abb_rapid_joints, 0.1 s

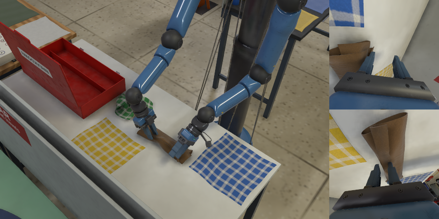R joints -9 35 39 26 -77 -86, 587 -42 51, -9 41 -91, -99 0 10, 24. L joints -12 3 77 -6 -31 -77, 603 113 56, 75 -11 -65, 66 1 75, 51. Torso joints 828. Base. Camera 1336 678 1305, -52 -45 -72, -68 74 3
T_ROB_R: MoveAbsJ [-8.8,35.0,39.2,25.6,-77.4,-86.4], vmax, fine, tool0;
T_ROB_R: g_MoveTo 23.8;
T_ROB_L: MoveAbsJ [-12.3,3.1,77.3,-5.8,-31.3,-76.5], vmax, fine, tool0;
T_ROB_L: g_MoveTo 51.5;
Set_torso [827.7];
Set_base [0.0,0.0,0.0];

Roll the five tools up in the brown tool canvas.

T_ROB_R: MoveAbsJ [-8.8,34.4,40.6,25.4,-77.9,-86.2], vmax, fine, tool0;
T_ROB_L: MoveAbsJ [-12.3,3.3,77.0,-5.9,-31.2,-76.5], vmax, fine, tool0;
Set_base [-0.1,0.0,0.0];
